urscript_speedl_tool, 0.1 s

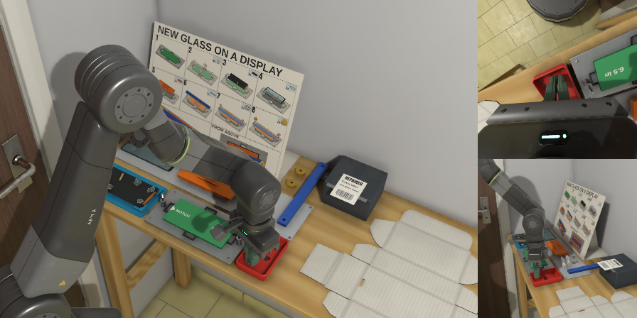R 51 1028 754, -1 100 0, -62 0 78, 3. Camera 1051, 2 69 72, 100 -2 0

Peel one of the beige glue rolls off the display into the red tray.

speedl(in_tool([0.000, -0.001, 0.023, 0.00, 0.00, 0.00]), a=5)
rq_move(213)
